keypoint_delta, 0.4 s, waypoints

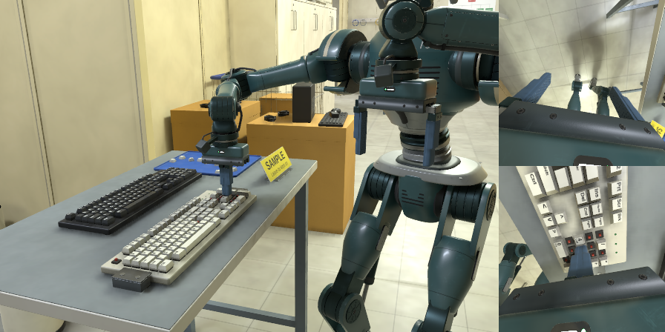R -68 374 1087, 0 100 0, -93 0 36, 0. L 233 191 725, 0 100 0, -72 0 70, 110. Base. Camera 419, -1 28 96, 100 3 0

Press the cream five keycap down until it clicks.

R500516500504501498496501501 L500500500 B500500500
